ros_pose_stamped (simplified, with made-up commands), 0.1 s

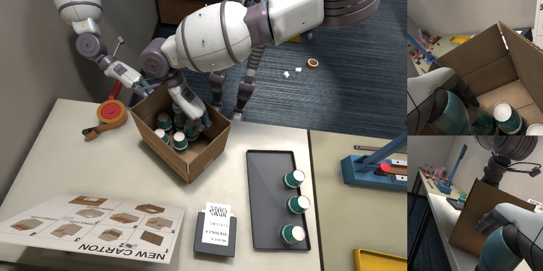R 602 -250 78, 3 45 -89, 43 80 42, 110, tips 22 -7 153, 30 123 155, 6 124 154. L 680 -45 119, 0 -1 -100, -24 -97 1, 37, tips 22 -30 153, 30 -87 154, 6 -88 154. Base. Camera 1032 104 784, -44 -12 -89, -33 95 3
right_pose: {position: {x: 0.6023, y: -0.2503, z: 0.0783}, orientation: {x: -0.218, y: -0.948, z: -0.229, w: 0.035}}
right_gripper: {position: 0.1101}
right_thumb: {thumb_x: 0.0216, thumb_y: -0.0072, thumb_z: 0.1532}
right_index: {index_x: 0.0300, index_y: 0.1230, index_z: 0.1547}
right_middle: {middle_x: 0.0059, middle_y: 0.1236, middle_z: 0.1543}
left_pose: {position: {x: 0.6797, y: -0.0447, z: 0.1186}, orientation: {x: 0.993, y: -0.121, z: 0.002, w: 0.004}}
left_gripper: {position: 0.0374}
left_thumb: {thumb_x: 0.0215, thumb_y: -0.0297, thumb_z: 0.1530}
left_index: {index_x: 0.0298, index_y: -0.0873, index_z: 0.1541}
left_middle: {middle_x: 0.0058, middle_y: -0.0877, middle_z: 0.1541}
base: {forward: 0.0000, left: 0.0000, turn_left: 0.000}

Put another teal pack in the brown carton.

right_pose: {position: {x: 0.6019, y: -0.2501, z: 0.0776}, orientation: {x: -0.218, y: -0.948, z: -0.229, w: 0.036}}
right_gripper: {position: 0.1105}
right_thumb: {thumb_x: 0.0216, thumb_y: -0.0077, thumb_z: 0.1530}
right_index: {index_x: 0.0299, index_y: 0.1238, index_z: 0.1545}
right_middle: {middle_x: 0.0057, middle_y: 0.1240, middle_z: 0.1547}
left_pose: {position: {x: 0.6783, y: -0.0447, z: 0.0916}, orientation: {x: 0.993, y: -0.122, z: 0.004, w: 0.005}}
left_gripper: {position: 0.0226}
left_thumb: {thumb_x: 0.0215, thumb_y: -0.0357, thumb_z: 0.1520}
left_index: {index_x: 0.0298, index_y: -0.0833, index_z: 0.1541}
left_middle: {middle_x: 0.0059, middle_y: -0.0849, middle_z: 0.1533}
base: {forward: 0.0002, left: 0.0000, turn_left: 0.000}
